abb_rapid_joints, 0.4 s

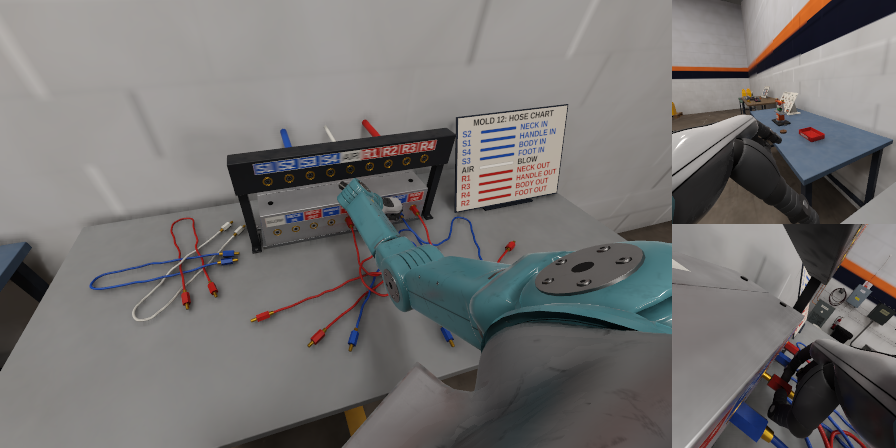R joints 39 19 16 50 -41 -79 98, 485 -605 870, 14 -23 -96, -39 -91 16, 4, tips 18 33 106, 20 60 108, 7 45 63. L joints -36 42 38 134 19 -48 86, 394 475 1065, 68 -21 -70, -52 -82 -25, 72, tips 15 12 123, 16 -106 124, 6 -44 74. Torso joints 385. Base. Head -42 42. Camera 105 -56 1448, 55 -50 -67, -67 -74 0
T_ROB_R: MoveAbsJ [39.5,18.9,15.5,50.1,-41.1,-79.4,98.0], vmax, fine, tool0;
T_ROB_R: g_MoveTo 4.0;
T_ROB_R: Set_thumb [18.2,33.3,106.1];
T_ROB_R: Set_index [19.9,59.7,108.2];
T_ROB_R: Set_middle [6.6,44.9,62.7];
T_ROB_L: MoveAbsJ [-36.4,42.4,38.1,134.3,19.5,-48.3,86.1], vmax, fine, tool0;
T_ROB_L: g_MoveTo 71.9;
T_ROB_L: Set_thumb [15.2,12.3,123.0];
T_ROB_L: Set_index [15.6,-105.5,123.8];
T_ROB_L: Set_middle [6.1,-43.6,74.0];
Set_torso [385.2];
Set_base [0.0,0.0,0.0];
Set_head [-42.0,42.1];

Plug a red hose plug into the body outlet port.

T_ROB_R: MoveAbsJ [40.0,18.9,15.3,49.6,-41.2,-79.0,98.1], vmax, fine, tool0;
T_ROB_R: g_MoveTo 0.0;
T_ROB_R: Set_thumb [20.8,56.2,92.2];
T_ROB_R: Set_index [23.3,36.6,90.0];
T_ROB_R: Set_middle [6.5,44.9,62.8];
T_ROB_L: MoveAbsJ [-36.3,42.5,38.0,134.2,19.5,-48.3,86.1], vmax, fine, tool0;
T_ROB_L: Set_thumb [15.2,11.9,123.1];
T_ROB_L: Set_index [15.8,-105.7,124.2];
T_ROB_L: Set_middle [6.2,-43.6,73.9];
Set_base [0.1,0.1,0.0];
Set_head [-41.9,42.1];
